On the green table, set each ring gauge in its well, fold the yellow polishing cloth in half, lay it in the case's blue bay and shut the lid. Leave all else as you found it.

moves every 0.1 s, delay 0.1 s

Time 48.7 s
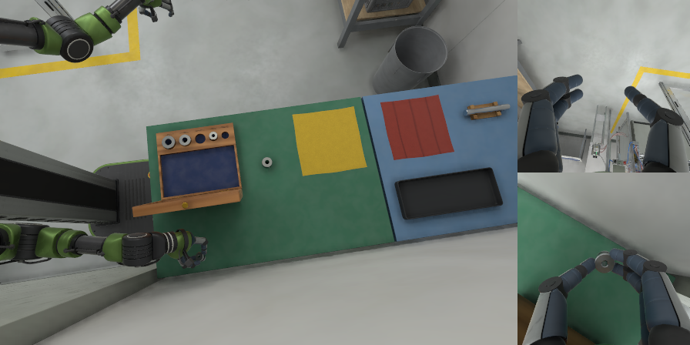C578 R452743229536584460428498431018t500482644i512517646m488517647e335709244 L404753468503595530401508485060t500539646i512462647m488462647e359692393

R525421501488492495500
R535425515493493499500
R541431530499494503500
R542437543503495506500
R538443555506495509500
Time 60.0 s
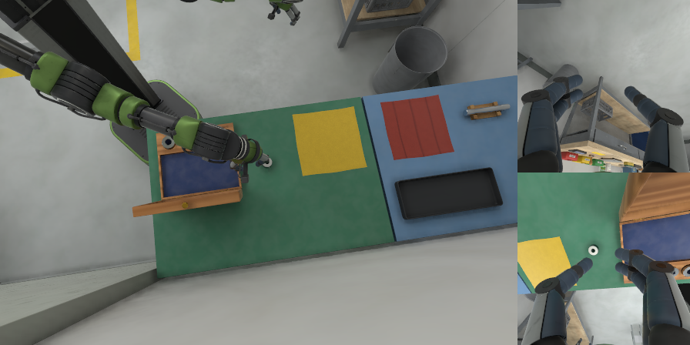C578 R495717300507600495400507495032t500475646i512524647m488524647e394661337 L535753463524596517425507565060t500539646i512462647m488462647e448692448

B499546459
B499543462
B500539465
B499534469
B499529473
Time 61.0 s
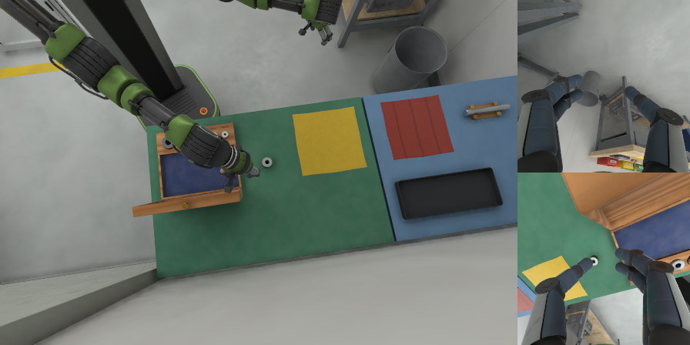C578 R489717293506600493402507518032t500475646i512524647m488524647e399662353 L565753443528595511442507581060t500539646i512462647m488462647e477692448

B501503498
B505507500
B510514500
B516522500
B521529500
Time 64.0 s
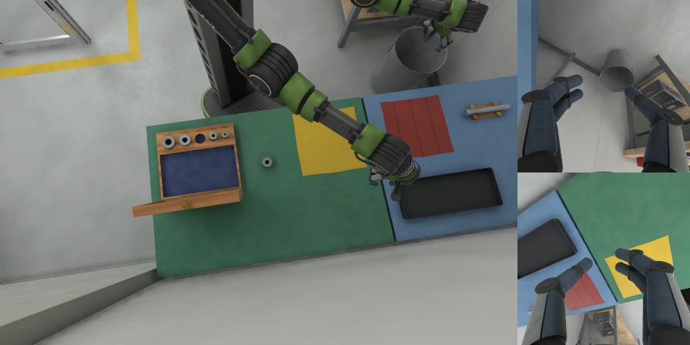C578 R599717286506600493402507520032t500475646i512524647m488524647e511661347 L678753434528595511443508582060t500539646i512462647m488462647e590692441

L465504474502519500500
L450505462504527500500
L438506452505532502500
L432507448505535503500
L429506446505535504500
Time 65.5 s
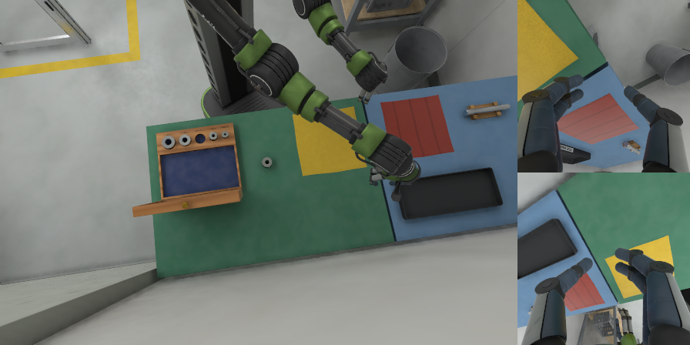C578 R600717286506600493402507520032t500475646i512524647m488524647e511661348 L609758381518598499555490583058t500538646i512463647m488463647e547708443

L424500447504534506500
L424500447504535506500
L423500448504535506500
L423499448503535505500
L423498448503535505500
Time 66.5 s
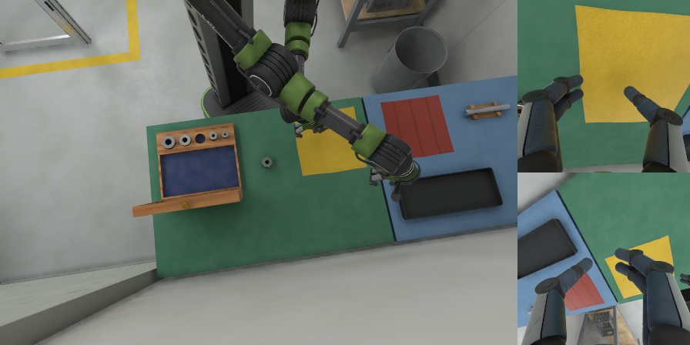C578 R599717286506600493402507520032t500475646i512524647m488524647e511661348 L549759340506600500600494502058t500538646i512463647m488463647e536704426

L423502450501534504500
L427503454500532504500
L434503459500529503500
L449503469500522503500
L465501479499515502500
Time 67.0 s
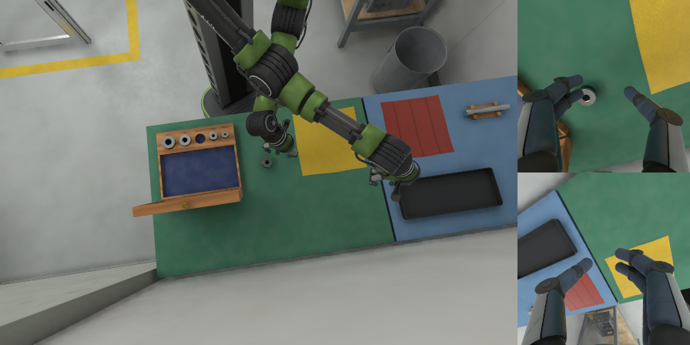C578 R599717286506600493402507520032t500475646i512524647m488524647e511661348 L520760321502600501591499458058t500538646i512463647m488463647e526696411

L481500489499509502500
hold
L498500499
hold
hold
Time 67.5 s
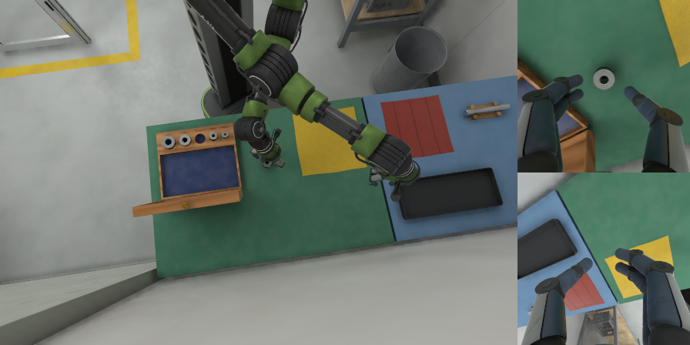C578 R599717286506600493402507520032t500475646i512524647m488524647e511661348 L511761316500600500584500446058t500538646i512463647m488463647e522692407

hold
hold
L500499501
hold
L500498502
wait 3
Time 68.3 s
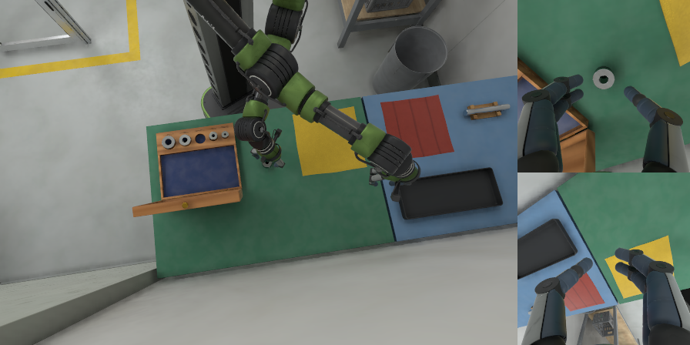C578 R599717286506600493402507520032t500475646i512524647m488524647e511661348 L511760315500600500584500446058t500538646i512463647m488463647e522692407

L500504501t500496500i500504500m500504500
L500510501t500495500i500505500m500505500
L500519501t500495500i500505500m500505500
L500524501t500495500i500505500m500505500
L500524501t500495500i500505500m500505500
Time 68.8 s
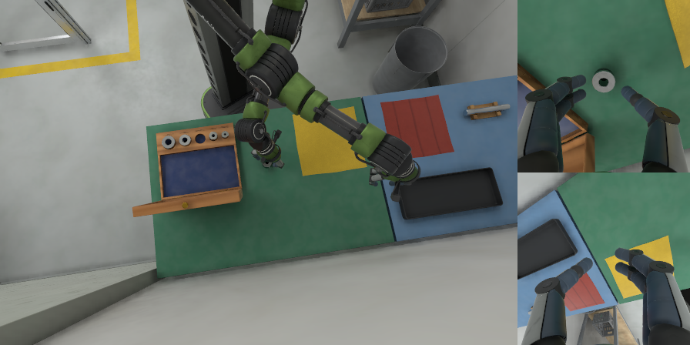C578 R599717286506600493402507520032t500475646i512524647m488524647e511661348 L511764316500600500584500446049t500534646i512467647m488467647e522692406

L500519501t500495500i500506500m500506500
L500512501t500495500i500506500m500506500
Lt500495500i500506500m500506500
Lt500495500i500506500m500506500
Lt500499500i500506500m500506500
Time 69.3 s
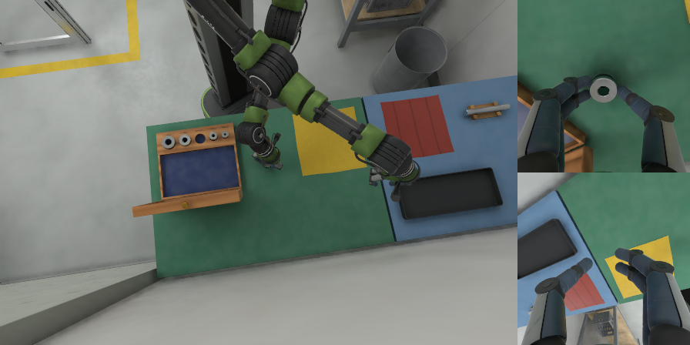C578 R599717286506600493402507520032t500475646i512524647m488524647e511661348 L511771315500600500584500446034t500527646i512475647m488475647e522690404

Lt500496499i500503499m500503499
Lt500489496i500508497m500508497
Lt500482493i500512495m500512495
Lt500480493i500514495m500514495
Lt500482494
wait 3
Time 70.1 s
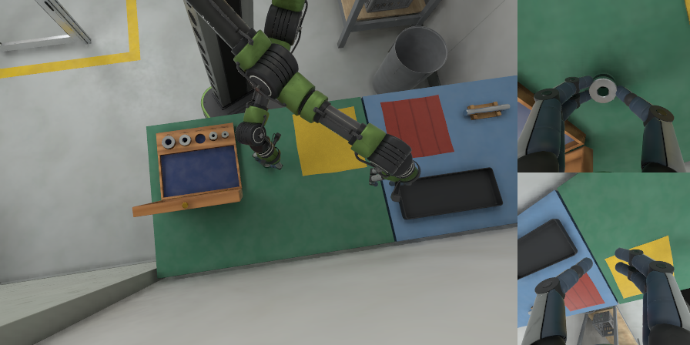C578 R599717286506600493402507520032t500475646i512524647m488524647e511662348 L511771315500600500584500446030t500525645i512477646m488477646e522690404

L500494502
L499487502
L494476503500501500500
L485468506500504499500
L467465512501509499500
L448469519501515499500
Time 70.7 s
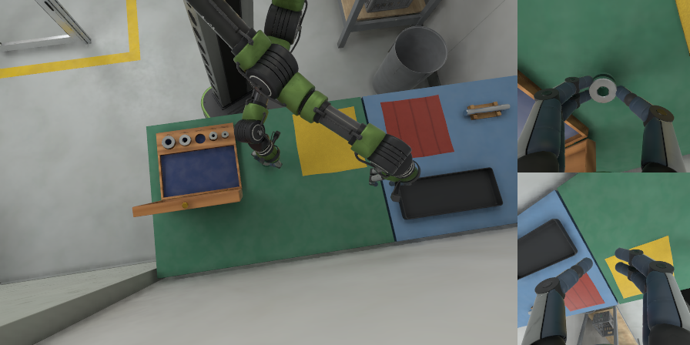C578 R599717286506600493402507520032t500475646i512524647m488524647e511662348 L510765316500600500583500445030t500524645i512477646m488477646e522692406

L431480526501520500500
L421491530500524500500
L416498533500526500500
L414501534500527501500
L413499535500527501500
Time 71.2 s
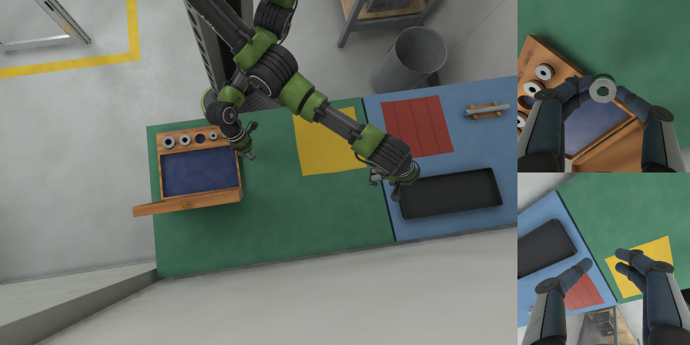C578 R599717286506600493402507520032t500475646i512524647m488524647e511661348 L484758325501600501566500425030t500524645i512477646m488477646e514694413

L414496535500526501500
L422497532500524501500
L433502528500520501500
L453509520500514501500
L471514513500509501500
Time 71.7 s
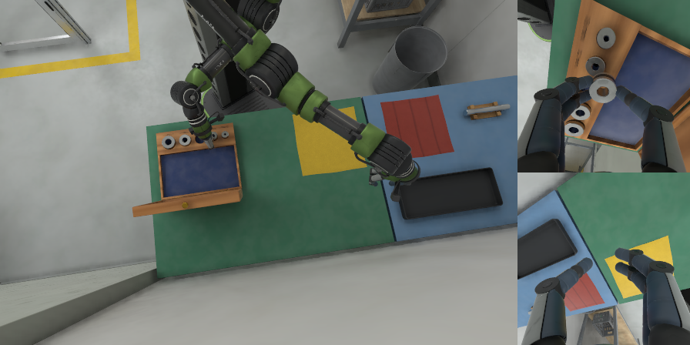C578 R599717286506600493402507520032t500475646i512524647m488524647e511661347 L452758338501600500537500407030t500524645i512477646m488477646e502692418

L487513506
L495509504
hold
hold
L500500501
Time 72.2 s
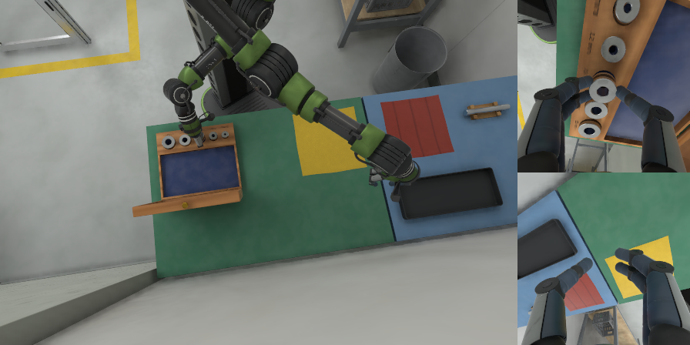C578 R599717286506600493402507520032t500475646i512524647m488524647e511661347 L445763340500600501530500405030t500524645i512477646m488477646e499690418

hold
L500499501
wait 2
L500499501
L500500501
L500503500
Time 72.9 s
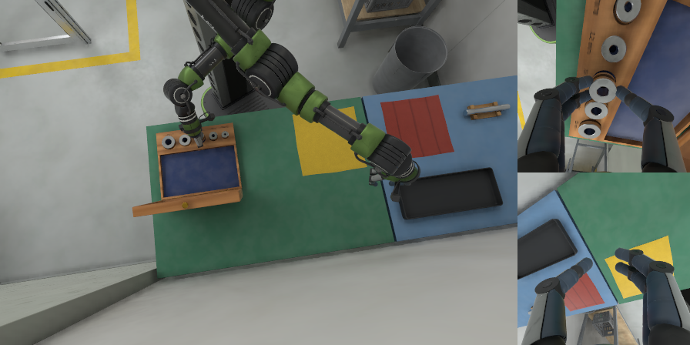C578 R599717286506600493402507520032t500475646i512524647m488524647e511661347 L445763340500600501530500405030t500524645i512477646m488477646e499690418

L500506500
L500508500
L500507501
hold
L500502501
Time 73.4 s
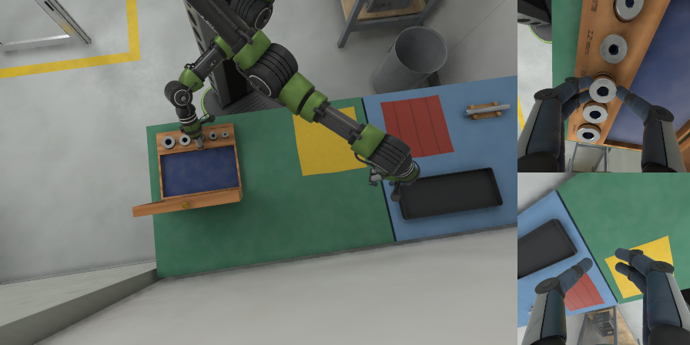C578 R599717286506600493402507520032t500475646i512524647m488524647e511661347 L445766340500600501530500405030t500524645i512477646m488477646e498689417

hold
hold
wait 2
Rt500492500i500507500m500508500 L500500502t500491498i500508498m500508498
Rt500489500i500511500m500511500 L500502502t500501500i500501500m500501500
L500503502t500501500i500498500m500498500
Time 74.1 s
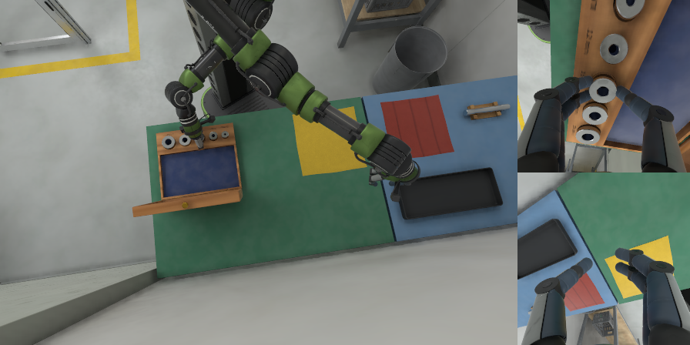C578 R599717286506600493402507520035t500474646i512525647m488525647e511661347 L445767340500600501530500405031t500525645i512477646m488477646e498689417

L500503501t500502500i500497500m500497500
L500499501t500503500i500496500m500496500
L501493502t500504500i500494500m500494500
L506484502500498500500t500505500
L513477504499496500500t500503500i500496500m500496500
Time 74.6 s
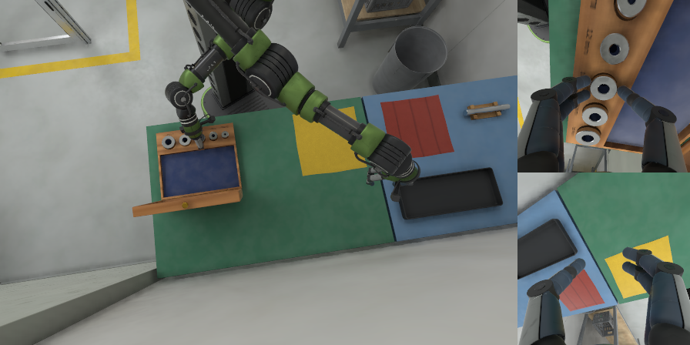C578 R599717286506600493402507520053t500464646i512535647m488535647e511661347 L445767340500600500530500405040t500529645i512472647m488472647e498689416

L531476507499491501500t500505500i500495500m500494500
L550480510500485501500
L569487513501479500500
L582493515502475499500i500498500
L589497516504473498500
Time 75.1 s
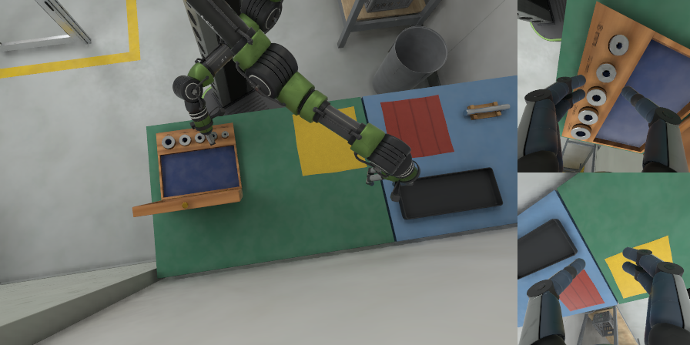C578 R599717286506600493402507520053t500464646i512535647m488535647e511661347 L458759342499600500543500410052t500535645i512466647m488465647e508697423

L592500516505471498500
L592501516505470497500
L592501516504470497500
L592500516503470498500
L593499517501470498500
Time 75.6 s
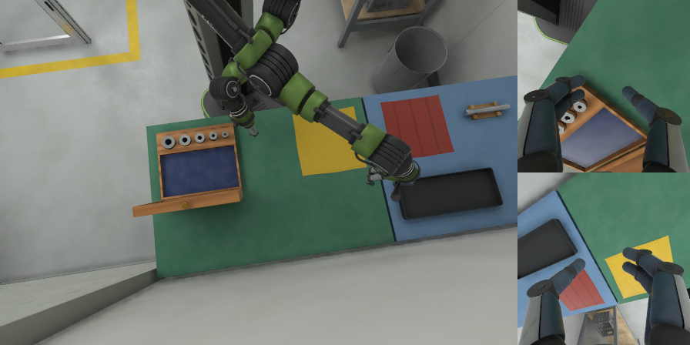C578 R599717286506600493402507520053t500464646i512535647m488535647e511661347 L493759348500600505574503432053t500536645i512465647m488465647e523704432

L593498519499470499500
R498501503 L592497521498471498500
R494510507500498501500 L592497523496471498500
R489522514501495501500 L591498523496471498500
R481539524502491502500 L591502524496471498500
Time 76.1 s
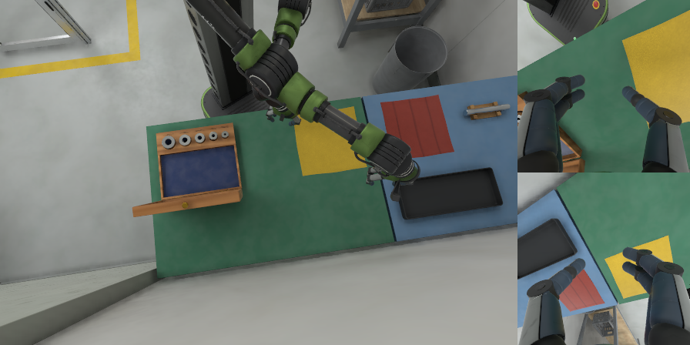C578 R599718287506600493402507520053t500464646i512535647m488535647e510662348 L529758354499600504594502466053t500536645i512465647m488465647e535708442

R474555532503488503500 L588507523497471498500
R468565539503486504500 L581515520498474498500
R465570542503485504500 L570521516499477499500
R464572544503485503500 L551527512500483499500
R464572543503486502500 L532530508501489499500
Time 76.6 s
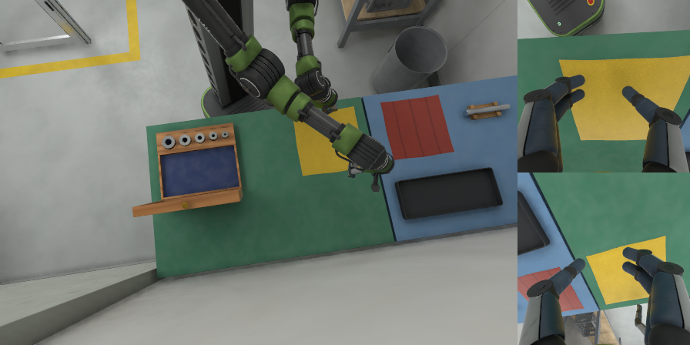C578 R590738298502600497400502505053t500464646i512535647m488535647e503677354 L563762362499600499600501503053t500536645i512465647m488465647e540709448

R468569538502488502500 L516528504
R474564531501490501500 L507524502
R483554521 L502517500
R490543512 L500511500
R495530506 L500506500
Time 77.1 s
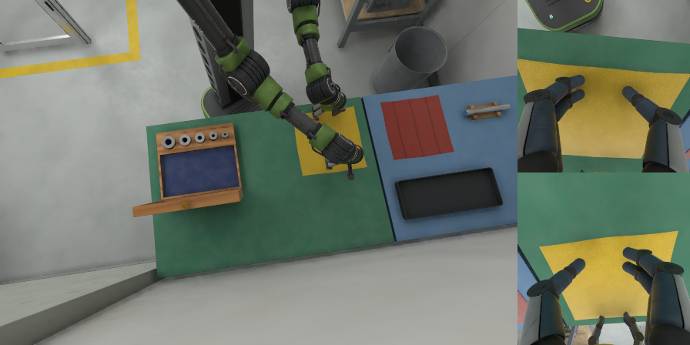C578 R579765312500600500401500489053t500464646i512535647m488535647e494687362 L571772364500600501599500512053t500536645i512465647m488465647e541709447

R498519502500499500500
R499510501
hold
R499502501
hold
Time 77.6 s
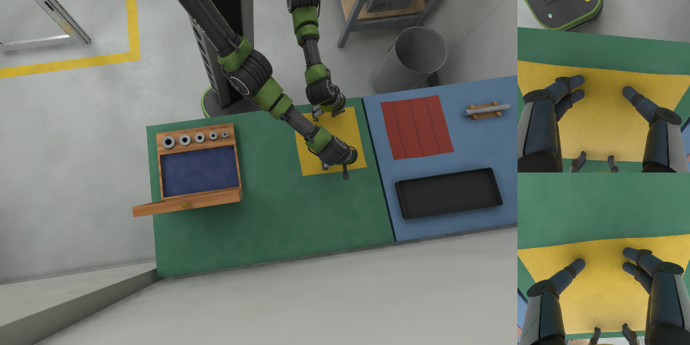C578 R578773313500600500401500487053t500464646i512535647m488535647e496685360 L571773364500600500599500512054t500536645i512465647m488465647e541709447

hold
hold
Rt500504500i500496500m500496500 Lt500496500i500504500m500504500
R498500501t500505500i500495500m500495500 Lt500495500i500505500m500505500
Rt500506500 Lm500505500
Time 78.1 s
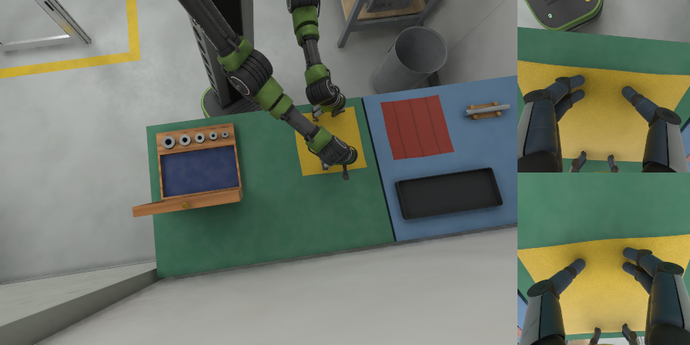C578 R578773313500600500401500487052t500465646i512535647m488534647e497685360 L571773364500600500599500512051t500534645i512466647m488466647e541709446

R499500501t500506500i500495500m500495500 Lt500495500i500505500m500505500
Rt500506500i500495500m500494500 L500500501t500496500i500505500m500505500
Rt500506500i500495500 Lt500496500i500505500m500505500
Rt500506500i500494500m500494500 Lt500496500i500505500m500505500
Rt500506500m500494500 Lt500496500i500505500m500505500
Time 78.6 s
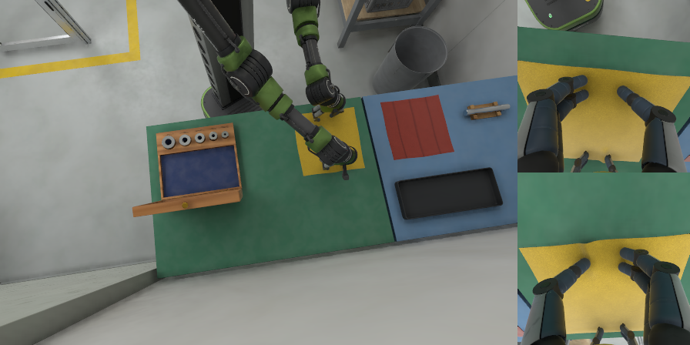C578 R578773313500600500401500487040t500472646i512530647m488528647e496685360 L571773364500600500599500512040t500527645i512469647m488472647e541709446

Rt500507500i500494500m500494500 Lt500496500i500505500m500505500
R498500501501500500500t500507499i500494499m500494499 Lt500496501i500506500m500506500
Rt500507499i500494499m500494499 Lt500496501m500505500
Rt500507499i500494500m500495500 Lt500495500i500506500m500506500
R499500501t500506500i500495500m500496500 Lt500494500i500506500m500506500
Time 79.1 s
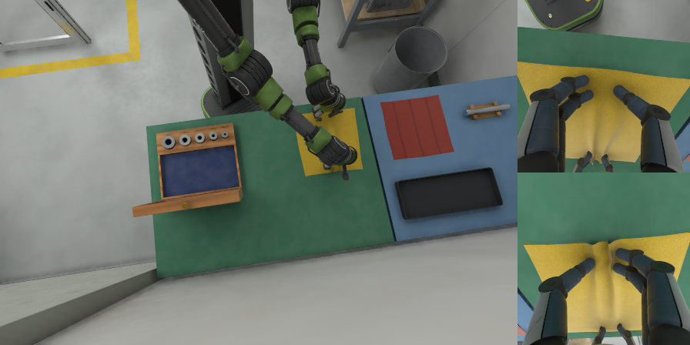C578 R578773313500600500401500487024t500480646i512524646m488519646e496685360 L571773364500600500599500512030t500522646i512472647m488479647e541709446

Rt500505500i500495500m500496500 Lt500493500i500506500m500506500
Rt500505500i500494500m500495500 L499500501t500494500i500507500m500506500
Rt500506500i500494500m500495500 Lt500494499i500507499m500506499
Rt500506500i500494500m500495500 Lt500493500i500508499m500506500
Rt500506499i500493499m500494499 Lt500494500i500507499m500505500
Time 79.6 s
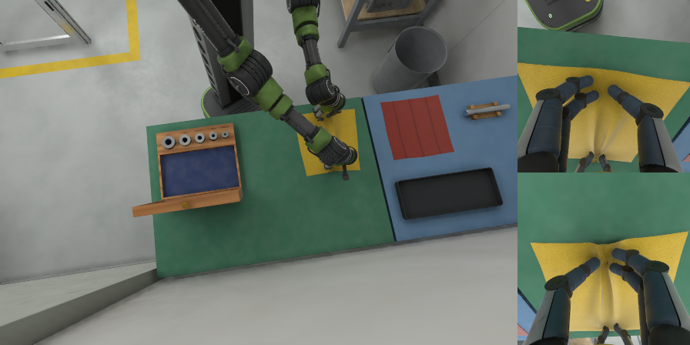C578 R578773313500600500401500487013t500487646i512519647m488515647e497685360 L571773364500600500599500512013t500513646i512478647m488487647e541709447

Rt500501499i500493499m500494499 Lt500495500i500507499m500505500
Ri500493499m500494499 Lt500494500i500506500m500505500
Rm500494500 Lt500493499i500505500m500505500
Ri500494500m500494500 Lt500498499i500505500m500506500
Ri500494500m500494500 Li500506500m500507499
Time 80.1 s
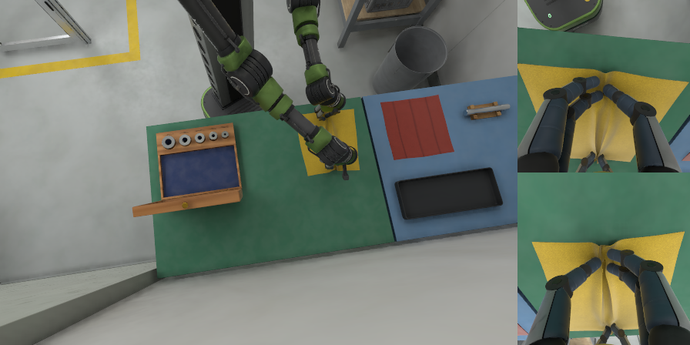C578 R578773313500600500401500487007t500488646i512513647m488511647e496685360 L571773364500600500599500512000t500507646i512487647m488493647e541709447

Ri500494500m500493499 Li500505500
Ri500493499m500492499 Li500505500m500502499
R500501501i500493499m500493499 Li500506500
Ri500494499 Li500506500
Ri500494500m500497499 Li500506500
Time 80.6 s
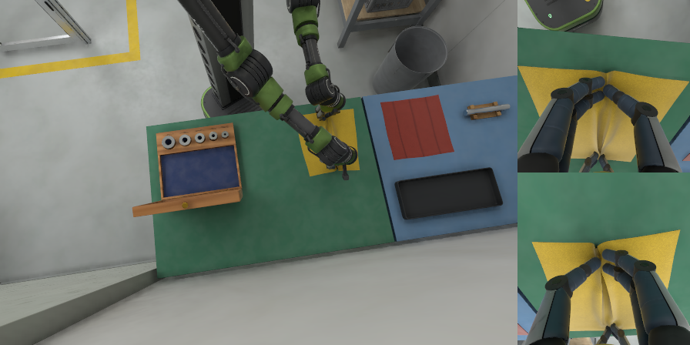C578 R578773313500600501401500487001t500487646i512506647m488504648e497685360 L571773364500600500599500512000t500508646i512494647m488494648e541709447

Rt500505498i500496498m500494497 L500500500t500495498i500505498m500505498
Rt500517492i500488493m500485492 Lt500484492i500513493m500514493
Rt500527485i500480488m500477487 Lt500475485i500520488m500522488
Rt500529482i500478487m500475485 L500500501t500472482i500522487m500524486
Rt500528483m500476486 Lt500476484
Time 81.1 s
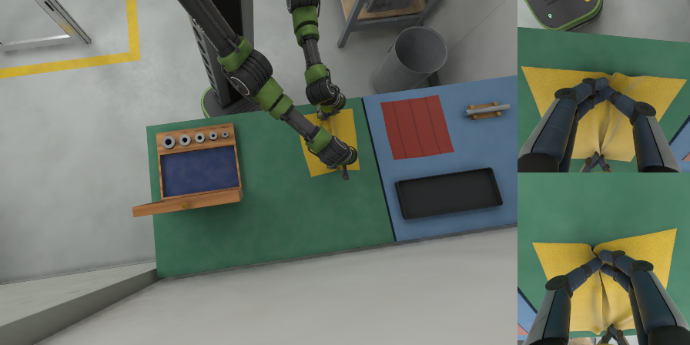C578 R578773313500600501401500487000t500490644i512501645m488502646e496685360 L571773364500600500599500512000t500502643i512498646m488499646e541709446

R498498501t500526484i500481489 L499498501
R498494500 L499494501
R498486500 L500486501
R498477500t500524486i500484490m500478487 L500476501
R499468501 L499469501i500518489m500520488
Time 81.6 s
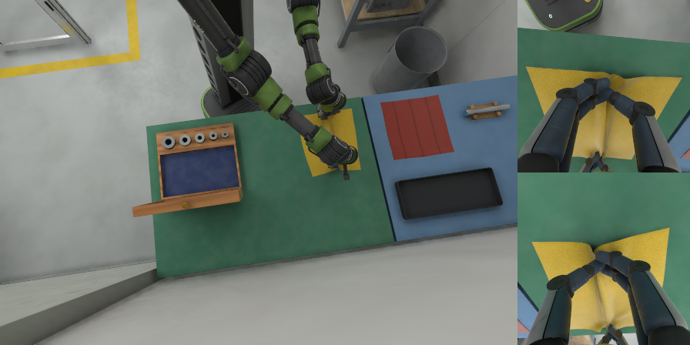C578 R578771313500600501401500487000t500494642i512497644m488501646e496686360 L571771364500600500599500512000t500501642i512500645m488500645e541709447

R499464501 L499465501
R499468501 L499468501
R499475501 L499475500
R499484501 L499484500
R499491501 L499491500
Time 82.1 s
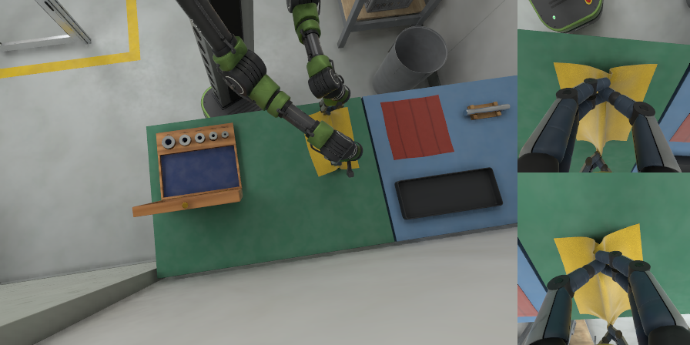C578 R578759313500600500401500487000t500494642i512497643m488501646e492689363 L571759364500600500599500512000t500501642i512500645m488500645e541709447

hold
hold
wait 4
R500499500
R500499499
hold
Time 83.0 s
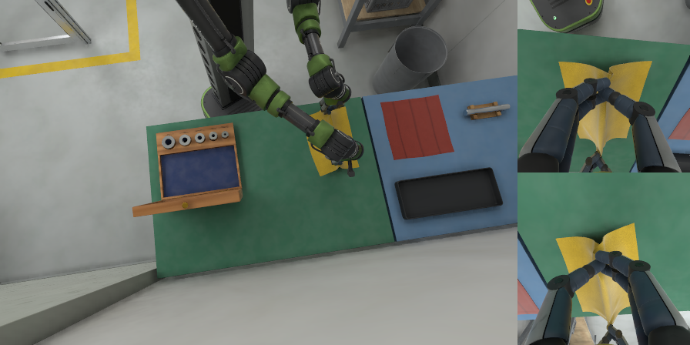C578 R578758313500600501401500487000t500494642i512497643m488501646e492690363 L571758364500600500599500512000t500501642i512500645m488500645e541709447

L499500501
hold
hold
R499493501 L499494500
R499486501 L499487500
R500474502 L500474500
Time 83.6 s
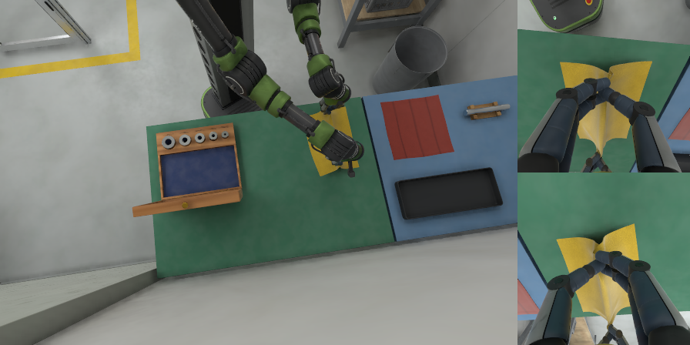C578 R578758313500600501401500487000t500494642i512497643m488501646e492689363 L571758364500600500599500512000t500501642i512500645m488500645e541709447

R500464502 L500463500
R500455502499500500500 L500455499
R500451502 L500452500
R500456502 L500457500
R500464502 L500464500
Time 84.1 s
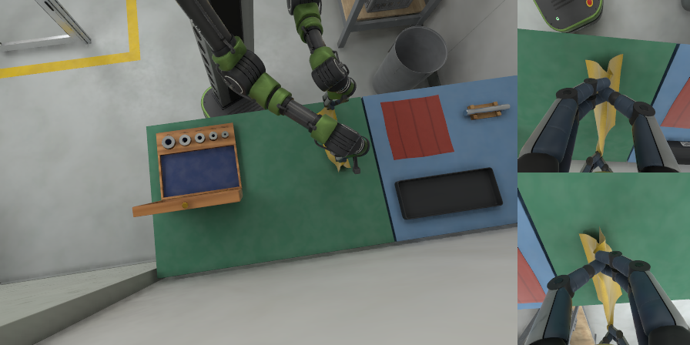C578 R578744313500600500401500487000t500494642i512497643m488501646e491690364 L571744363500600500599500512000t500501642i512500645m488500645e541708444

R499476501 L500476500
hold
hold
R499497501
hold
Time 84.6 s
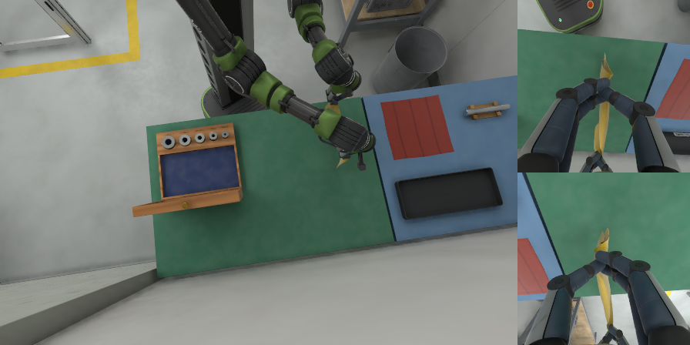C578 R578735314500600500401500487000t500494642i512497643m488501646e492690364 L572735363500600500599500512000t500501642i512500645m488500645e542708441

hold
hold
hold
hold
R492499499500502500500 L495499499499502500500
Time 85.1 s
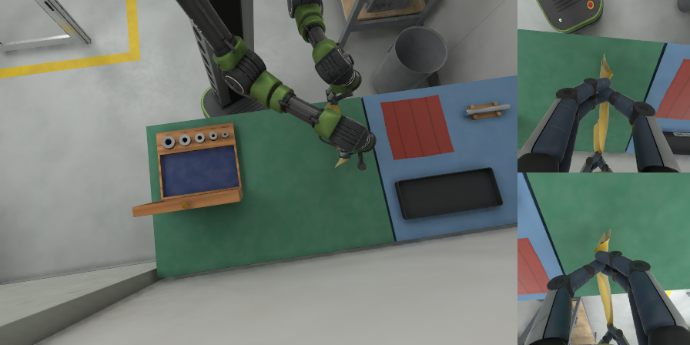C578 R578735314500600500401500487000t500494642i512497643m488501646e492690364 L572735363500600500599500512000t500501642i512500645m488500645e542708441

R483499496499505500500 L490499496499504500500
R466500492498509499500 L481499492498509499500
R452500489497512499500 L473499488497513499500
R439500486496516499500 L467499485495516499500
R432499483495518499500 L463499483495518499500
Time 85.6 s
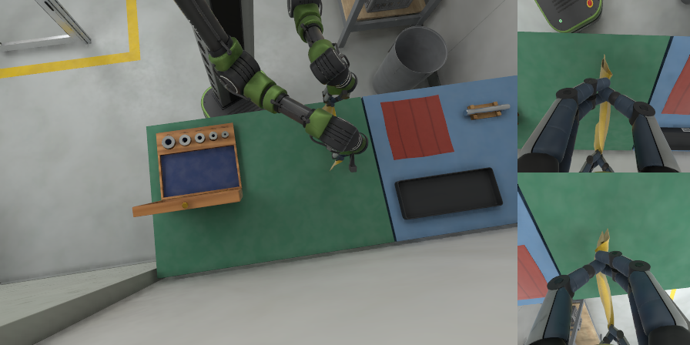C578 R570735312501600498400500495000t500494642i512497643m488501646e486694366 L567735361500600499600500505000t500501642i512500645m488500645e541708442

R429500483495519499500 L462499481495518498500
R428499484495519498500 L461500480495519498500
R428499485495519498500 L460500478495519498500
R428500486495519498500 L460500477495520498500
R427501487495520498500 L459500477494520498500
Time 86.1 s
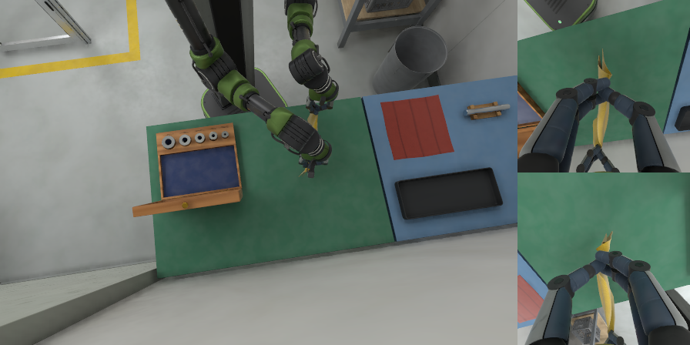C578 R543734304502600491402504520000t500495642i512497643m488500646e468703374 L553735353502600492598497480000t500501642i512500645m488500645e538708442

R427500487495520498500 L459500476494520497500
R427500488495520498500 L459500475494520497500
R427500489495520497500 L458499474495520497500
R427500490495520497500 L457500473495520497500
R428500490495520496500 L456500472495520496500
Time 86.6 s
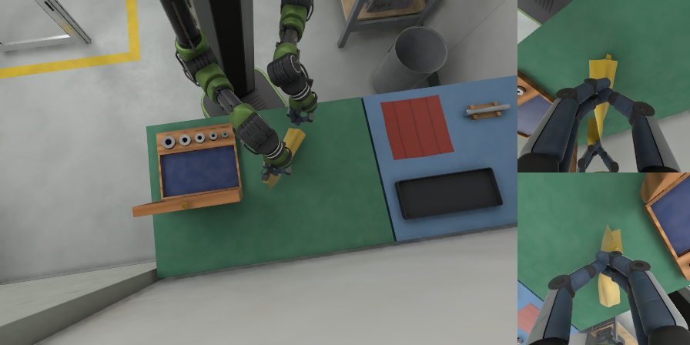C578 R514735299503599484411510545000t500496642i512497643m488500646e454708386 L537735343503599485589491455000t500500642i512501645m488501645e535708440

R427500491495520496500 L456501471494520496500t500485490i500513492m500513492
R427501492495520496500 L455500470494520495500
R427501493495520496500 L454501469495520495500t500483490i500514492m500514492
R427502494495521495500 L452501468495520495500t500480487i500517490m500517490
R427502494495521495500 L451502466495521494500
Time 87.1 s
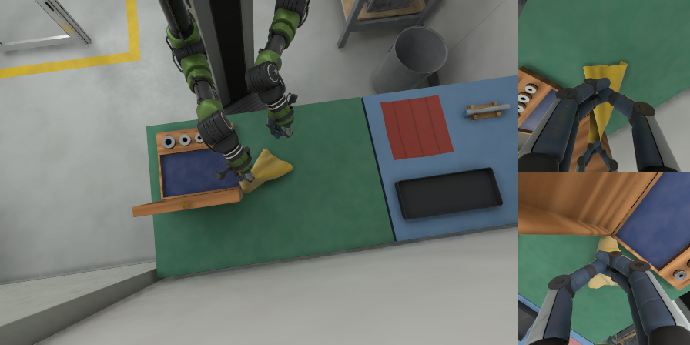C578 R486735295504597477427518566000t500496642i512497643m488500646e446709398 L519735331504597478572482434000t500500642i512500645m488501645e531706434

R427503494494521494500 L450503465494521494500t500482489i500516491m500516491
R427503495494521494500 L449503464494521494500t500483489i500515491m500515491
R428503496495521494500 L447503464494521493500
R428504496495522493500 L446504463495521493500
R429505497495522493500 L444505462495522492500t500482489i500516491
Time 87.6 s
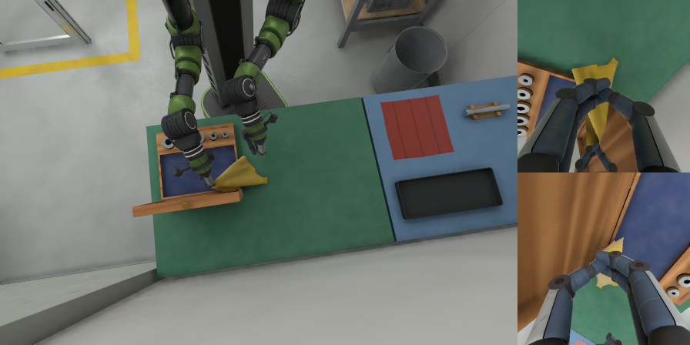C578 R457736292505595470451529582000t500496642i512497643m488500646e446709407 L499737316505595470549472418000t500500642i512500644m488501645e524702425

R429506497495522492500 L443506462495521492500
R432506498495521492500 L444506463494521492500t500483489
R442506499496518494500 L452505468495518493500t500484490i500515492
R454504499496514495500 L462504475496514495500
R471502500 L476502485497509497500
